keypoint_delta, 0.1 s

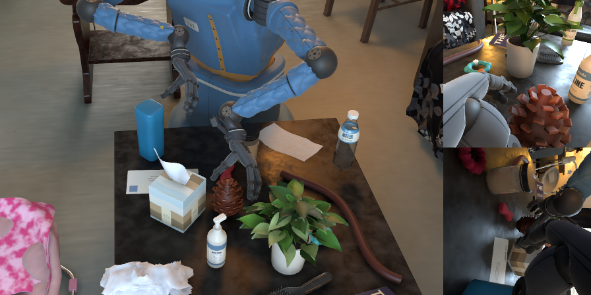R -108 1092 1533, -44 73 -52, 76 0 -65, 96, tips 17 -13 121, 29 101 125, 6 107 125, -18 107 121. L 68 1159 1216, -37 76 -54, -82 0 57, 96, tips 17 18 119, 30 -113 120, 6 -111 123, -18 -111 119. Camera 1692, 2 64 77, 100 -3 0

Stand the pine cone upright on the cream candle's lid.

R500500500t500500500i500504498m500500500r500499500 L489511484499500501499500501t500498501i499503502m500500500r500500500
